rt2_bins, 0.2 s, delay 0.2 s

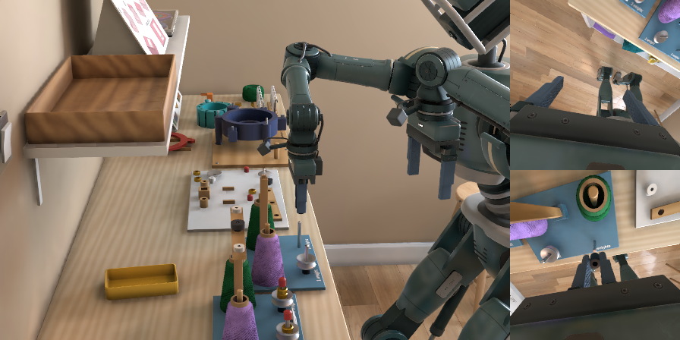R 428 -64 116, 1 0 -100, -20 -98 0, 17. L 307 286 301, 0 0 -100, 0 -100 0, 110. Base. Camera 962 1451 830, -25 -90 -36, -96 27 0

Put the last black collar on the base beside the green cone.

0 129 128 120 128 128 128 233 128 128 128 128 128 128 0 128 128 128
